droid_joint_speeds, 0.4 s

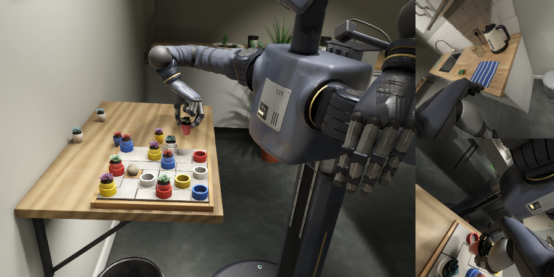R joints 69 75 -63 132 127 -90 -99, 285 -221 1005, 15 21 -97, -89 45 -4, 30, tips 15 22 125, 24 67 125, 7 67 126, -10 42 59, -22 40 53. L joints 96 108 -31 141 107 -114 61, 230 399 1190, 0 0 -100, -87 -50 0, 96, tips 15 12 123, 21 -106 124, 4 -106 125, -13 -107 122, -28 -104 102. Torso joints 680. Camera 591 691 1410, -35 -83 -43, -93 36 6

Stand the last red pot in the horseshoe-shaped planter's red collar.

[-0.19, -0.26, -0.15, 0.29, -0.34, 0.25, 0.20, 0.84, 0.000, 0.000, 0.000, 0.000, 0.000, 0.000, 0.000, 0.000, 0.000, 0.000, 0.000, 0.000, 0.000, 0.000, 0.000, 0.00, 0.00, 0.01, 0.00, 0.00, -0.01, 0.01, 0.00, 0.000, 0.000, 0.000, 0.000, 0.000, 0.000, 0.000, 0.000, 0.000, 0.000, 0.000, 0.000, 0.000, 0.000, 0.000, 0.000]
